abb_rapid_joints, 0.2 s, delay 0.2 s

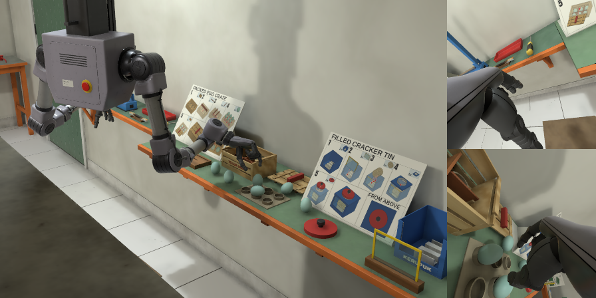R joints -7 13 99 -48 -85 46, 353 -502 108, -31 -53 -79, 63 -74 25, 30, tips 15 15 124, 23 77 125, 5 43 74, -11 40 66, -27 38 59. L joints 1 25 108 21 -70 8, 487 386 113, 0 0 -100, -100 0 0, 96, tips 15 12 123, 26 -105 124, 5 -106 125, -16 -106 122, -40 -102 103. Torso joints 527. Base. Camera -1447 -1293 956, 83 43 -37, 46 -89 0
T_ROB_R: MoveAbsJ [-7.4,13.4,98.9,-47.5,-84.8,46.1], vmax, fine, tool0;
T_ROB_R: g_MoveTo 29.9;
T_ROB_R: Set_thumb [15.3,15.3,124.2];
T_ROB_R: Set_index [23.2,77.0,125.4];
T_ROB_R: Set_middle [5.0,43.5,73.8];
T_ROB_R: Set_ring [-11.3,40.1,65.8];
T_ROB_R: Set_little [-27.1,37.7,59.3];
T_ROB_L: MoveAbsJ [0.6,24.8,108.3,21.0,-70.5,8.0], vmax, fine, tool0;
T_ROB_L: g_MoveTo 96.0;
T_ROB_L: Set_thumb [15.0,12.0,123.1];
T_ROB_L: Set_index [25.9,-105.4,124.4];
T_ROB_L: Set_middle [5.0,-106.2,125.3];
T_ROB_L: Set_ring [-16.1,-106.3,121.7];
T_ROB_L: Set_little [-39.7,-102.0,103.2];
Set_torso [526.8];
Set_base [0.0,0.0,0.0];

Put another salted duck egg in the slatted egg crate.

T_ROB_R: MoveAbsJ [1.2,16.1,96.7,-34.1,-96.6,58.7], vmax, fine, tool0;
T_ROB_R: g_MoveTo 29.7;
T_ROB_R: Set_thumb [15.3,15.4,124.2];
T_ROB_R: Set_index [23.6,77.3,125.3];
T_ROB_R: Set_middle [5.0,43.4,73.1];
T_ROB_R: Set_ring [-11.5,40.4,65.6];
T_ROB_R: Set_little [-27.1,37.7,59.4];
T_ROB_L: MoveAbsJ [0.6,24.9,108.3,21.0,-70.5,8.1], vmax, fine, tool0;
